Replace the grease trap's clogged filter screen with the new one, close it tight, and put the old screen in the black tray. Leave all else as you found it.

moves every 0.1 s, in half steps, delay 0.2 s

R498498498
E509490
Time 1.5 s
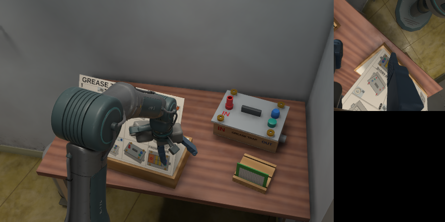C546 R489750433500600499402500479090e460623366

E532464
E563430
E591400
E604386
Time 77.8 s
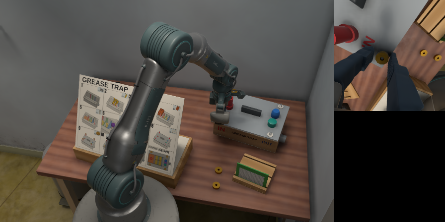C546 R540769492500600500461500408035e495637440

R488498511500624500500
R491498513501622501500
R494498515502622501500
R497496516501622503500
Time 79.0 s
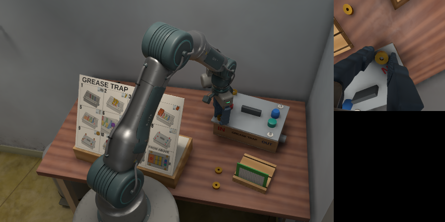C546 R542769500499600500484500599035e497641445

R516498491500624500500
R513498488500622500500
R510498485502614499488
R502496487502574499500
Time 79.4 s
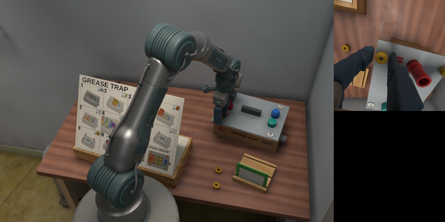C546 R545769499499600500565501576035e498641444

R496496492500532500500
hold
R500496500501492498500
R495496504501450498500
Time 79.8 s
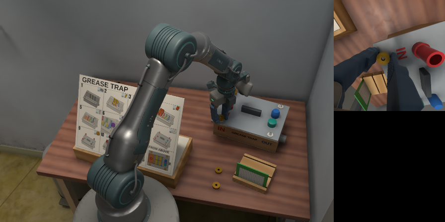C546 R545769497499600500586501550027e498641444

R491496506501406498500
R487496508500382500500
R486496505500378500500
R485496502500378500500
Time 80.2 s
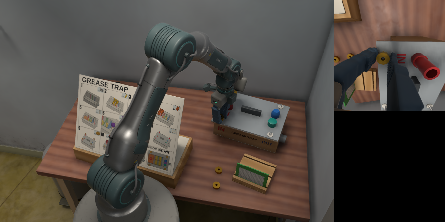C546 R544769499500600500549500587027e497641444

R483496499500378500500
R484496495500376500500
R485496492500376500500
R487496489500378500500
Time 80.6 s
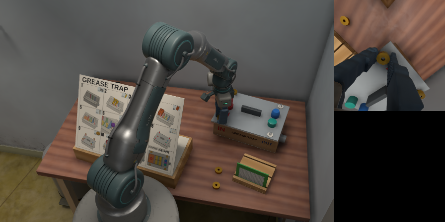C546 R541769499500600500465500594027e496640444

R489496488500378500500
R491496486500378500500
R495496484499378498500
R498496484499378498500
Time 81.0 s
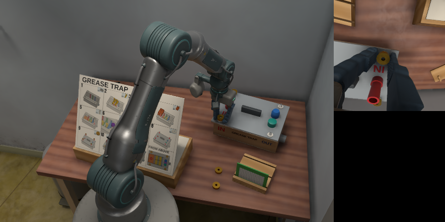C546 R539769497500600500406500535027e495639443

R502496484500376498500
R505496484500376498500
R508496486501376498500
R511496488499378497500
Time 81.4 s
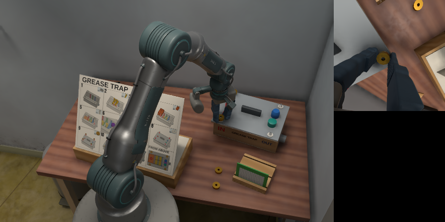C546 R539769494499600500412499452027e495638441

R512496489500378497500
R514496492500378497500
R515496495501378497500
R516496499502378498500
